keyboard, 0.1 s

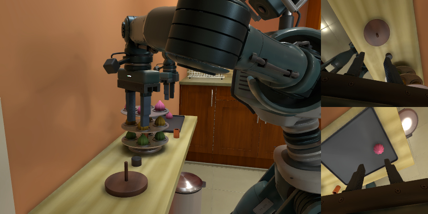R 45 209 1204, 1 100 -1, 48 0 88, 46. L -55 158 591, -1 100 1, -66 -2 75, 46. Base. Camera 1188, 0 21 98, 100 -1 0

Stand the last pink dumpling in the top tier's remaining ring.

R> f17 w6
